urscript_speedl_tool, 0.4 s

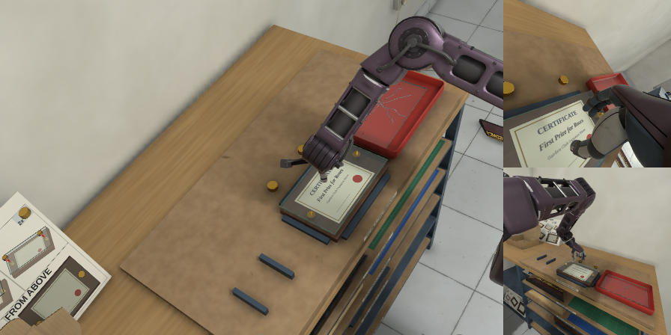R 26 965 759, 2 100 -1, 16 0 99, 45, tips 11 14 104, 20 72 105, 6 71 105, -8 34 56, -18 33 51. Base. Camera 1089, -12 77 63, 99 15 0

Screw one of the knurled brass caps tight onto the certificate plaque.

speedl(in_tool([0.081, 0.029, 0.029, -0.01, 0.01, -1.72]), a=5)
rq_move(114)
set_thumb([0.000, 0.000, 0.000])
set_index([0.000, 0.000, 0.000])
set_middle([0.000, 0.000, 0.000])
set_ring([0.000, 0.000, 0.000])
set_little([0.000, 0.000, 0.000])
set_base([0.000, 0.000, 0.000])
